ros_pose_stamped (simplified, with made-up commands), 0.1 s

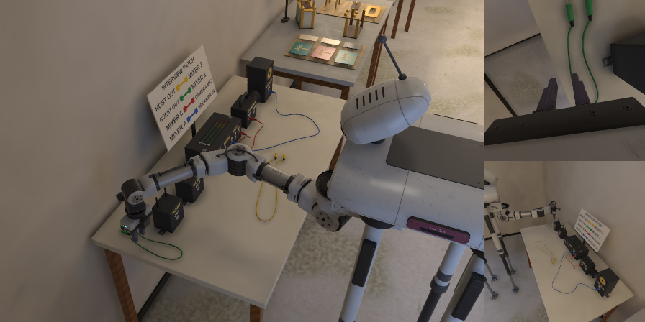R 864 178 94, 9 -1 -100, -12 -99 0, 26. Base. Camera 105 1022 1361, 30 -70 -65, -92 -40 0
pose: {position: {x: 0.8637, y: 0.1783, z: 0.0937}, orientation: {x: 0.997, y: -0.058, z: 0.047, w: 0.004}}
gripper: {position: 0.0264}
base: {forward: 0.0000, left: 0.0000, turn_left: 0.000}

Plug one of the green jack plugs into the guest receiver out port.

pose: {position: {x: 0.9195, y: 0.1582, z: 0.0768}, orientation: {x: 0.997, y: -0.061, z: 0.039, w: 0.003}}
